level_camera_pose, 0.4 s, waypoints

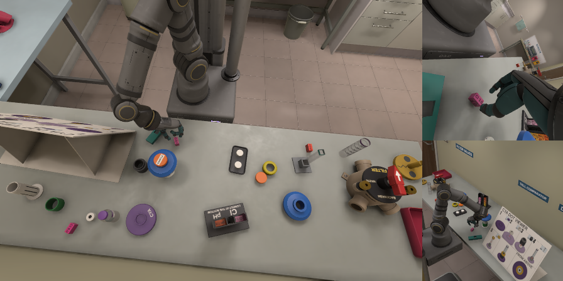R -117 625 302, 5 98 -20, 96 0 27, 18, tips 13 18 104, 13 60 105, 5 36 63. Base. Camera 680, 3 91 42, 100 -3 0
R471656326505598480596500527018t500500500i500500500m500500500 B500500500

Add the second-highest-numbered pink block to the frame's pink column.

R471664325506598480596500527018t500499500m500501500
